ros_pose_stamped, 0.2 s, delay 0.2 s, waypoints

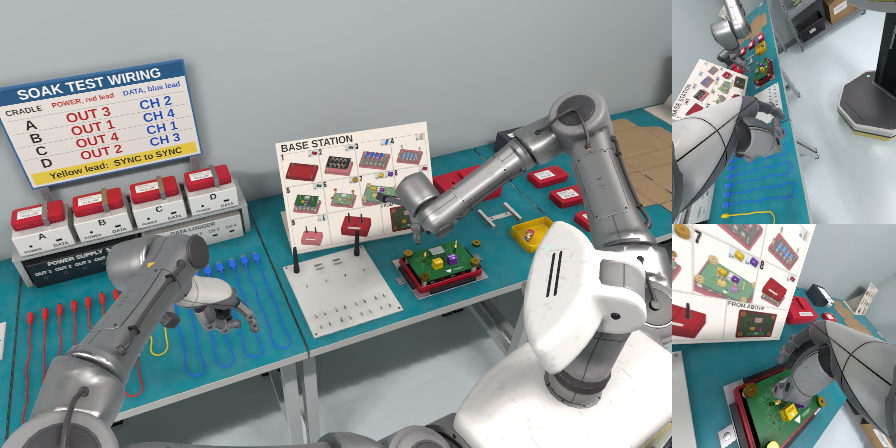R 635 -267 102, 0 -1 -100, 47 -88 0, 31, tips 15 27 134, 26 74 135, 6 75 135, -11 43 69. L 512 322 231, 0 14 -99, -6 99 14, 0, tips 27 -85 102, 31 -119 131, 6 -44 70, -11 -41 63. Base. Camera -113 455 998, 65 -40 -65, -54 -84 -1
right_pose: {position: {x: 0.6349, y: -0.2670, z: 0.1022}, orientation: {x: 0.970, y: 0.243, z: -0.002, w: 0.003}}
right_gripper: {position: 0.0312}
right_thumb: {thumb_x: 0.0147, thumb_y: 0.0270, thumb_z: 0.1344}
right_index: {index_x: 0.0255, index_y: 0.0744, index_z: 0.1353}
right_middle: {middle_x: 0.0065, middle_y: 0.0746, middle_z: 0.1354}
right_ring: {ring_x: -0.0106, ring_y: 0.0434, ring_z: 0.0691}
left_pose: {position: {x: 0.5117, y: 0.3220, z: 0.2305}, orientation: {x: -0.032, y: 0.997, z: 0.071, w: 0.003}}
left_gripper: {position: 0.0000}
left_thumb: {thumb_x: 0.0272, thumb_y: -0.0853, thumb_z: 0.1023}
left_index: {index_x: 0.0312, index_y: -0.1188, index_z: 0.1309}
left_middle: {middle_x: 0.0056, middle_y: -0.0436, middle_z: 0.0703}
left_ring: {ring_x: -0.0106, ring_y: -0.0411, ring_z: 0.0633}
base: {forward: 0.0000, left: 0.0000, turn_left: 0.000}

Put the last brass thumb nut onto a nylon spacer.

right_pose: {position: {x: 0.6274, y: -0.3109, z: 0.1007}, orientation: {x: 0.814, y: 0.581, z: -0.002, w: 0.001}}
right_gripper: {position: 0.0315}
right_thumb: {thumb_x: 0.0146, thumb_y: 0.0268, thumb_z: 0.1344}
right_index: {index_x: 0.0264, index_y: 0.0741, index_z: 0.1352}
right_middle: {middle_x: 0.0065, middle_y: 0.0741, middle_z: 0.1355}
right_ring: {ring_x: -0.0106, ring_y: 0.0436, ring_z: 0.0704}
left_pose: {position: {x: 0.5121, y: 0.3221, z: 0.2306}, orientation: {x: -0.031, y: 0.997, z: 0.070, w: 0.000}}
left_thumb: {thumb_x: 0.0273, thumb_y: -0.0855, thumb_z: 0.1026}
left_index: {index_x: 0.0312, index_y: -0.1190, index_z: 0.1309}
left_middle: {middle_x: 0.0063, middle_y: -0.0433, middle_z: 0.0696}
left_ring: {ring_x: -0.0105, ring_y: -0.0402, ring_z: 0.0641}
